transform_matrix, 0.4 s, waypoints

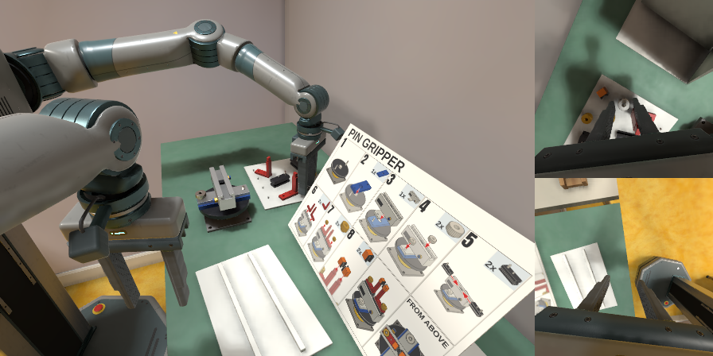R 486 -218 148, 0 1 -100, -100 -5 0, 64. L 752 230 29, 0 0 -100, -52 -85 0, 41. Base. Camera 666 -472 519, -4 84 -55, 100 2 -3
right matrix: 0.054 -0.999 -0.001 0.486 -0.999 -0.054 0.006 -0.218 -0.006 0.001 -1.000 0.148; gripper: 0.064
left matrix: 0.854 -0.521 -0.002 0.752 -0.521 -0.854 0.000 0.230 -0.002 0.001 -1.000 0.029; gripper: 0.041
base: 0.000 0.000 0.000

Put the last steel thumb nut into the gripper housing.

right matrix: 0.054 -0.999 -0.001 0.486 -0.999 -0.054 0.006 -0.218 -0.006 0.000 -1.000 0.148
left matrix: 0.853 -0.521 -0.001 0.752 -0.521 -0.853 0.000 0.230 -0.001 0.001 -1.000 0.022
